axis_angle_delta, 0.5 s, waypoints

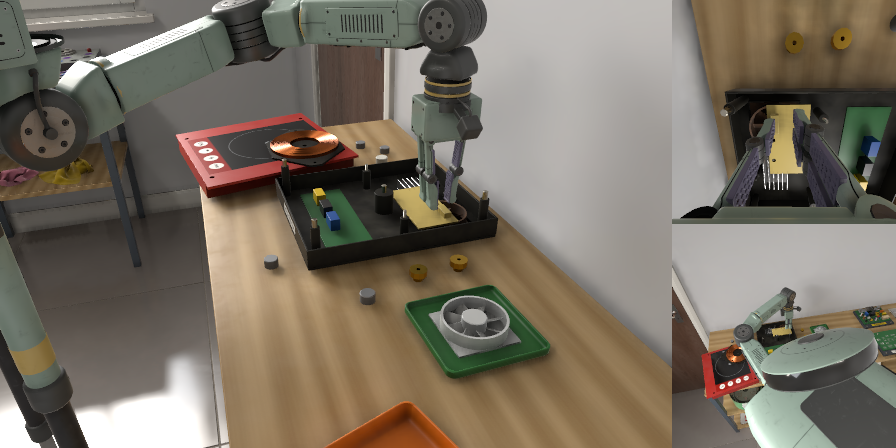R 643 -386 73, 0 0 -100, -86 51 0, 23. Base. Camera 15 -794 441, 61 62 -50, 70 -72 -3

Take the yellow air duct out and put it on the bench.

position: 1.5 0.0 -0.9; rotation: -0.57 -0.13 -0.81 0.4
base: 0.0 0.0 0.0
